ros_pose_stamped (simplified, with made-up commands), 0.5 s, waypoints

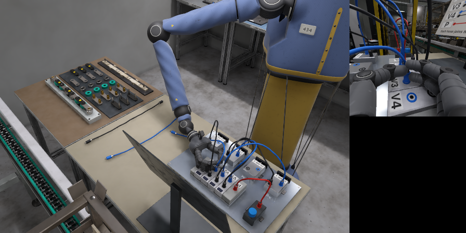R 671 -318 89, 67 74 -9, 74 -67 -2, 0, tips 0 -12 161, 15 5 159, -15 13 162. Base. Camera 1529 -246 1087, -73 -23 -65, -31 95 2
pose: {position: {x: 0.6710, y: -0.3182, z: 0.0889}, orientation: {x: -0.679, y: -0.292, z: -0.613, w: 0.279}}
gripper: {position: 0.0000}
thumb: {thumb_x: 0.0000, thumb_y: -0.0120, thumb_z: 0.1608}
index: {index_x: 0.0152, index_y: 0.0045, index_z: 0.1592}
middle: {middle_x: -0.0152, middle_y: 0.0131, middle_z: 0.1624}
base: {forward: 0.0000, left: 0.0000, turn_left: 0.000}

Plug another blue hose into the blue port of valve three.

pose: {position: {x: 0.6710, y: -0.3175, z: 0.0916}, orientation: {x: -0.678, y: -0.293, z: -0.614, w: 0.279}}
gripper: {position: 0.0257}
thumb: {thumb_x: 0.0000, thumb_y: -0.0247, thumb_z: 0.1602}
index: {index_x: 0.0152, index_y: 0.0227, index_z: 0.1600}
middle: {middle_x: -0.0152, middle_y: 0.0228, middle_z: 0.1599}
base: {forward: -0.0001, left: 0.0000, turn_left: -0.001}
